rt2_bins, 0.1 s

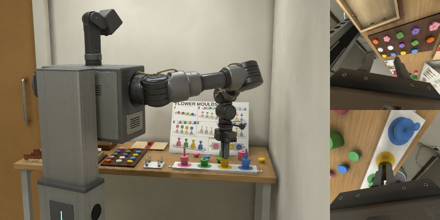R 504 -389 69, 0 0 -100, -59 -81 0, 8. L 406 193 143, -14 -42 -90, 95 -31 0, 54. Base. Camera -1122 -853 574, 89 42 -17, 43 -90 -1

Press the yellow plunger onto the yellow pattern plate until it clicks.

0 128 128 129 128 128 128 255 128 128 128 128 128 128 129 128 128 128
